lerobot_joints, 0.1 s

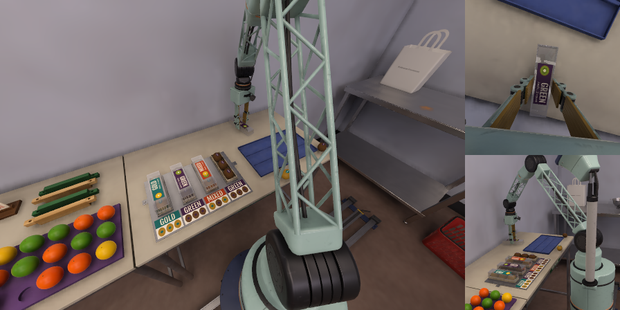R joints 23 40 99 0 41 -31, 764 -306 902, 0 0 -100, -15 99 0, 48. Torso joints 63. Base. Head -30 46. Camera 50 170 1493, 60 -35 -72, -50 -87 0
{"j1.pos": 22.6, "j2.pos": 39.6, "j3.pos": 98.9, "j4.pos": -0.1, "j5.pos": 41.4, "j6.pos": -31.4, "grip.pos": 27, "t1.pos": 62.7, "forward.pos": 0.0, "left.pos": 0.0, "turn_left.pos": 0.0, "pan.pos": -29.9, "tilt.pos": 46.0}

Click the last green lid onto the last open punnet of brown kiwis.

{"j1.pos": 22.4, "j2.pos": 36.9, "j3.pos": 98.9, "j4.pos": -0.1, "j5.pos": 44.0, "j6.pos": -30.9, "grip.pos": 25, "t1.pos": 62.8, "forward.pos": 0.0, "left.pos": 0.0, "turn_left.pos": 0.0, "pan.pos": -29.9, "tilt.pos": 46.0}
